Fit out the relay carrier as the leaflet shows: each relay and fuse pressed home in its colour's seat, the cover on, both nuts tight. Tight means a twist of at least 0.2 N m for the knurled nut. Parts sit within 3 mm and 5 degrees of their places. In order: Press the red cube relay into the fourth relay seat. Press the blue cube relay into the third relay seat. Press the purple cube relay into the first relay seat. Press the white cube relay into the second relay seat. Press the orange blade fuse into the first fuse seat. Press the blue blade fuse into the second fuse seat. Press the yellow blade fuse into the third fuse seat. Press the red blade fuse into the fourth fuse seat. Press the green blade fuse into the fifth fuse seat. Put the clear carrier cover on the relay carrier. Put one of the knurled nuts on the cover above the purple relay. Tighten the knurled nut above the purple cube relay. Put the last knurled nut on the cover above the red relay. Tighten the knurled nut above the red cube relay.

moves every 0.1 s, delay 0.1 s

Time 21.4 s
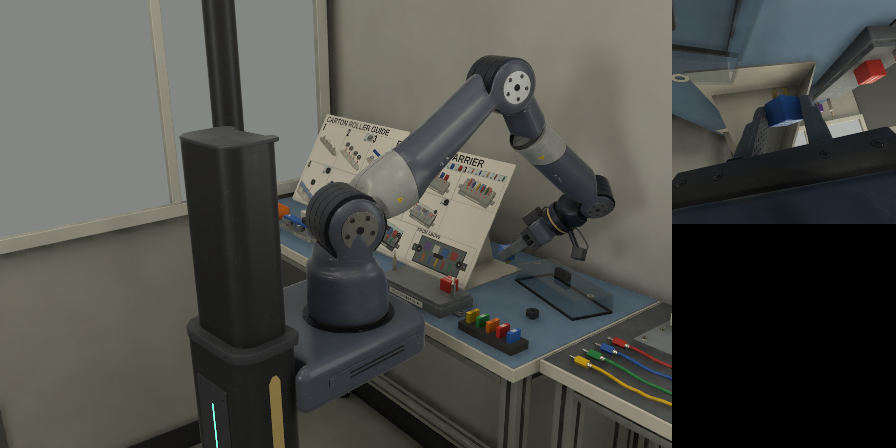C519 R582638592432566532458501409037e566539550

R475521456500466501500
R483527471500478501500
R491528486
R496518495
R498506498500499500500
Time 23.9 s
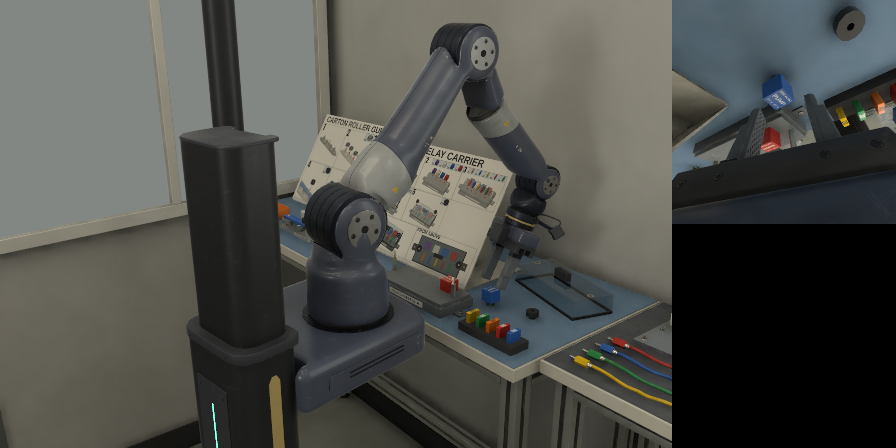C519 R573645575469594489535501406047e548522553

R498490501512483479500
R499495500506493491500
hold
R501500500
R500499500500500500500
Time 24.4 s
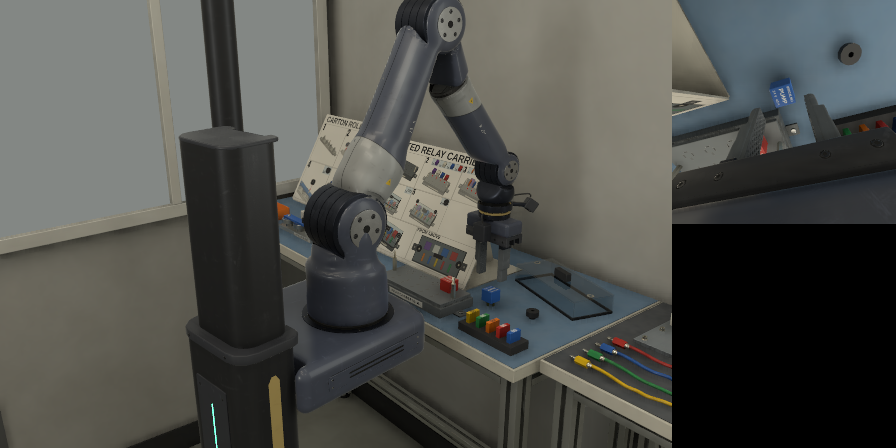C519 R573641576500600500557500418047e535512548

R500507500500500500497
R501522501500499500500
R501530501
R501529501
R500519500
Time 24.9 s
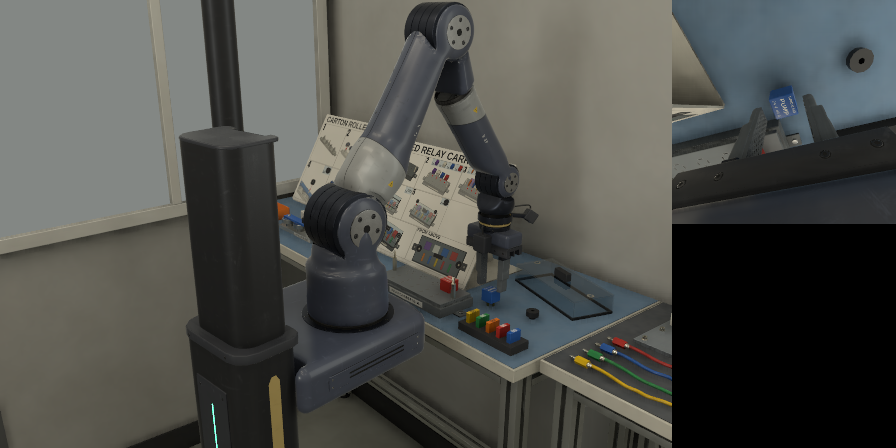C519 R573651576500600500557500418044e542518553

R499508499
hold
R500499499
hold
hold
R500499499500500500460
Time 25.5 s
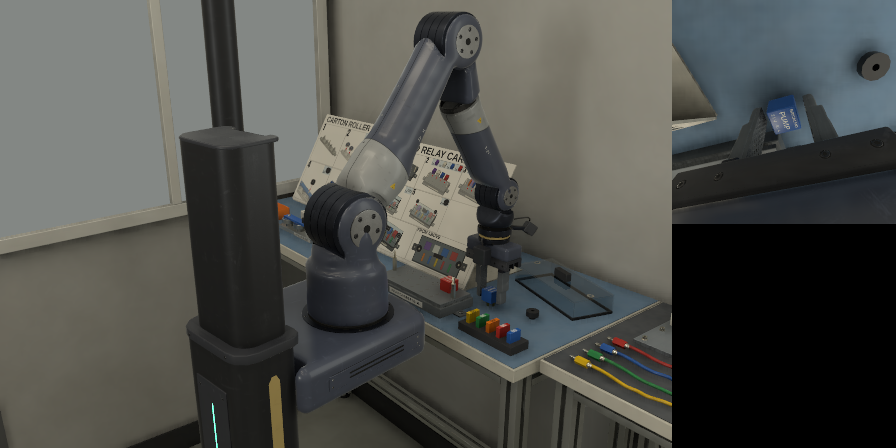C519 R573654576500600500557500418044e544519554

R500500499500500500460
R499500500500500500460
R499500500500500500464
hold
R500499499
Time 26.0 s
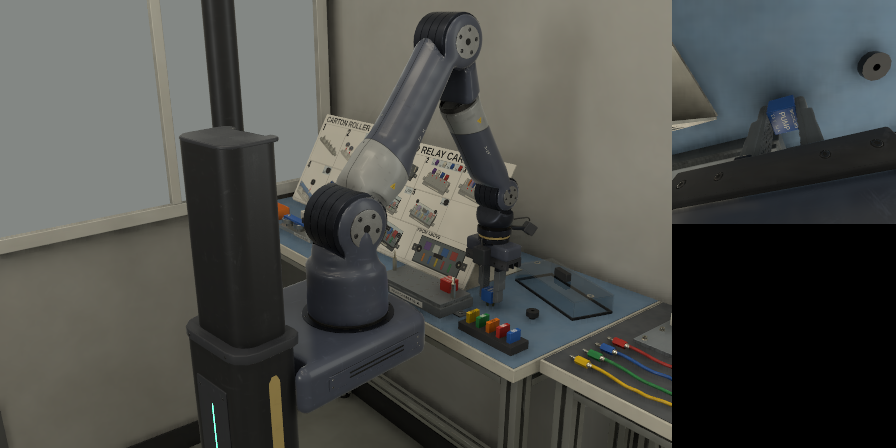C519 R573654577500600500557500418027e544520555

R500496499500499500500
R499482500500493500500
R497467500500486500500
R494463502500476500500
R490467504500468500500
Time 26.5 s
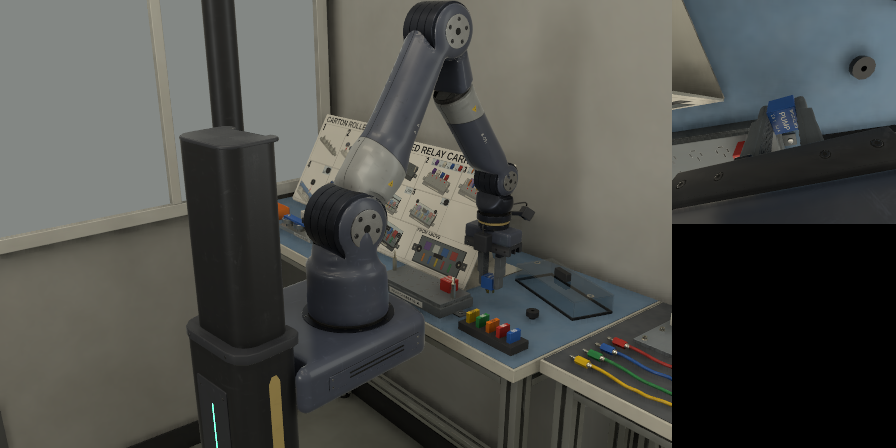C519 R573645577500600500569500428027e539515551

R485472506500464500500
R480477508501463500500
R474485510501463500500
R471491512500463500500
R470497513500463501500
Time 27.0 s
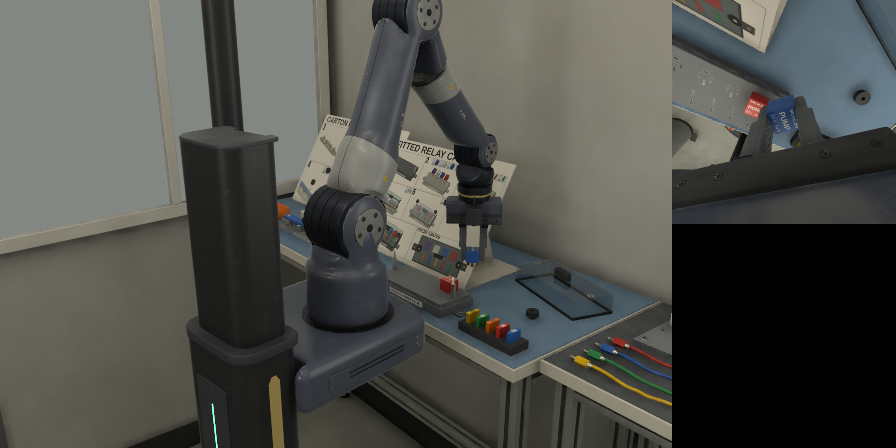C519 R560632583501600500600499496027e523506546

R471503512500464501500
R472510512501464500500
R474516511501467500500
R482522507501477501500
R492523503500489501500
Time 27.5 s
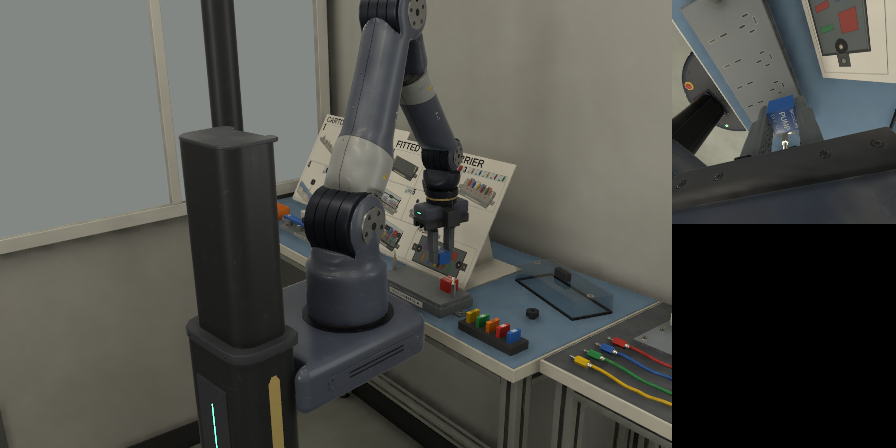C519 R546639589500600501584499554027e520508553

R497515500
hold
hold
hold
R500505499501500500500
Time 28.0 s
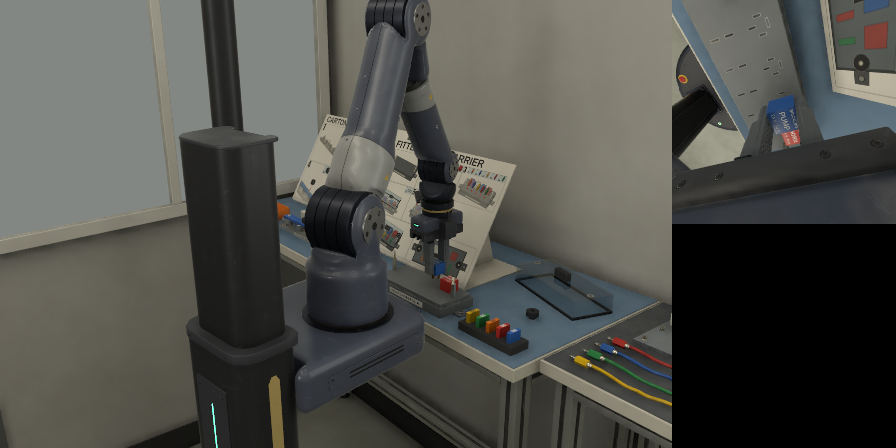C519 R545643589500600501583500556027e522510556

R499510500
R499509500
R500506499500500499500
R500505499
R500505499
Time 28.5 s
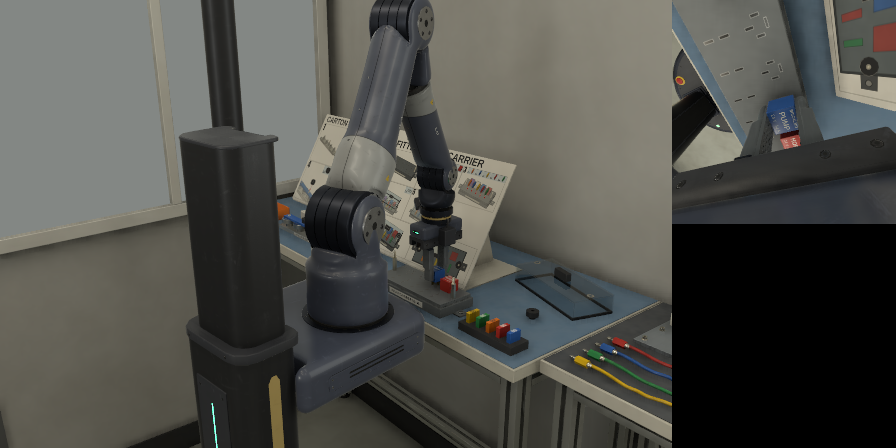C519 R545647589501600501583498556027e524512559

R500504500
hold
hold
R500507500
R500512499
R500513500
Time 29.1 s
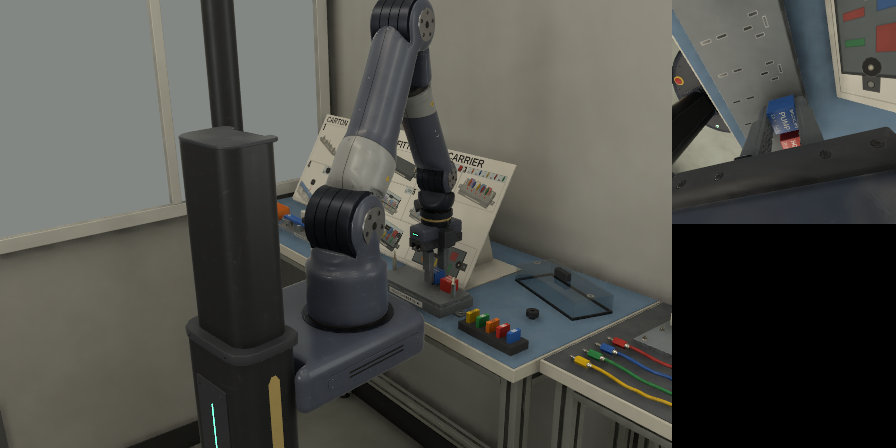C519 R545649589501600501583498556027e525513561

R500513500
hold
hold
R500504499
R500498499
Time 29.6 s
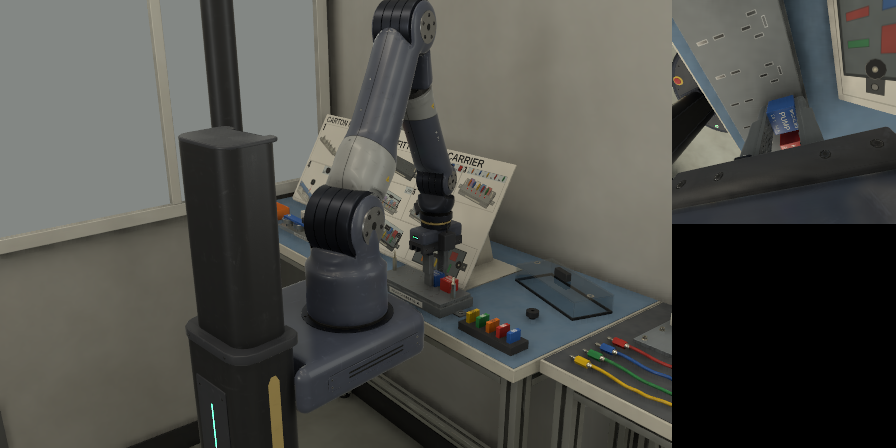C519 R545650589501600501583499556027e526514561

R500497499
hold
hold
R500497499500500500517
hold
hold
